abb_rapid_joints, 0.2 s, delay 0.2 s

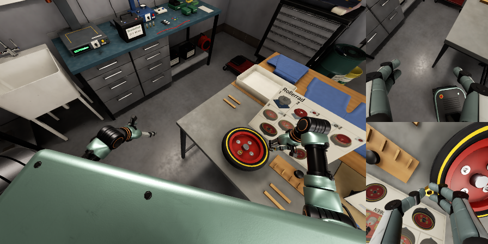R joints 10 28 91 28 -100 -91, 466 -398 123, 0 0 -100, -3 100 0, 4, tips 0 -10 144, 12 11 146, -12 10 146. L joints -31 35 127 21 -53 103, 402 299 151, 60 -11 -79, -18 -98 0, 107, tips 0 63 145, 12 -61 147, -12 -62 147. Torso joints 931. Base. Camera 118 15 797, 50 12 -86, 23 -97 0
T_ROB_R: MoveAbsJ [10.0,27.6,90.6,27.7,-100.4,-91.5], vmax, fine, tool0;
T_ROB_R: g_MoveTo 4.2;
T_ROB_R: Set_thumb [0.0,-10.4,144.3];
T_ROB_R: Set_index [11.5,11.3,145.9];
T_ROB_R: Set_middle [-11.5,10.3,146.0];
T_ROB_L: MoveAbsJ [-31.5,34.7,127.2,21.4,-53.1,102.6], vmax, fine, tool0;
T_ROB_L: g_MoveTo 107.1;
T_ROB_L: Set_thumb [0.0,62.8,145.5];
T_ROB_L: Set_index [11.5,-61.3,146.9];
T_ROB_L: Set_middle [-11.5,-61.6,146.7];
Set_torso [931.0];
Set_base [0.0,0.0,0.0];

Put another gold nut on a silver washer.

T_ROB_R: MoveAbsJ [14.3,15.9,92.4,16.2,-106.6,-142.0], vmax, fine, tool0;
T_ROB_R: g_MoveTo 0.0;
T_ROB_R: Set_thumb [0.0,-0.5,140.0];
T_ROB_R: Set_index [11.5,4.4,142.6];
T_ROB_R: Set_middle [-11.5,2.2,142.8];
T_ROB_L: MoveAbsJ [-31.5,34.8,127.2,21.5,-53.0,102.6], vmax, fine, tool0;
T_ROB_L: g_MoveTo 106.9;
T_ROB_L: Set_thumb [0.0,62.9,145.4];
T_ROB_L: Set_index [11.5,-61.3,146.7];
T_ROB_L: Set_middle [-11.5,-61.5,146.2];
